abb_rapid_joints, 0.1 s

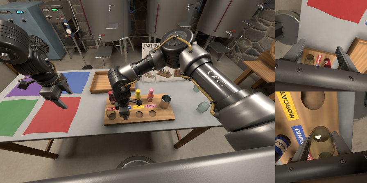R joints 96 -8 -114 99 -64 3 105, 421 31 56, -1 0 -100, -100 0 1, 54. L joints 122 43 -120 123 -72 16 77, 449 300 212, 0 0 -100, 100 0 0, 76. Torso joints 777. Base. Camera 126 -9 618, 63 -7 -77, -12 -99 0
T_ROB_R: MoveAbsJ [96.3,-7.7,-114.2,98.6,-64.1,2.9,105.2], vmax, fine, tool0;
T_ROB_R: g_MoveTo 54.1;
T_ROB_L: MoveAbsJ [122.0,42.8,-119.7,122.9,-71.9,15.5,76.6], vmax, fine, tool0;
T_ROB_L: g_MoveTo 75.9;
Set_torso [777.2];
Set_base [0.0,0.0,0.0];

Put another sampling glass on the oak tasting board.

T_ROB_R: MoveAbsJ [96.3,-7.6,-114.2,98.5,-64.1,2.9,105.2], vmax, fine, tool0;
T_ROB_R: g_MoveTo 78.1;
T_ROB_L: MoveAbsJ [122.0,42.7,-119.7,122.8,-71.9,15.5,76.6], vmax, fine, tool0;
